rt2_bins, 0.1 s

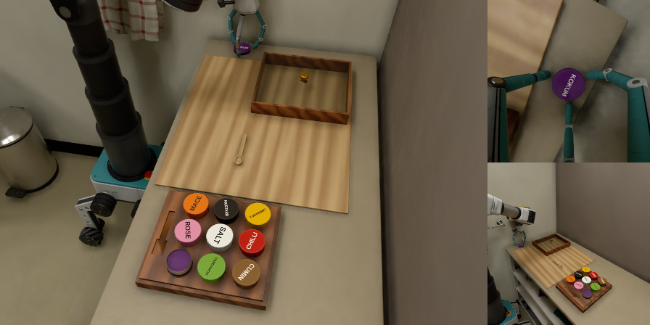R 413 246 15, -8 0 -100, 11 99 -1, 70, tips 0 -41 200, 36 21 200, -36 21 199. Base. Camera 650 -950 870, -12 62 -78, 98 19 -1

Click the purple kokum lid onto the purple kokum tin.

0 128 128 128 128 128 128 154 128 129 128 127 127 128 129 127 128 128 128 128
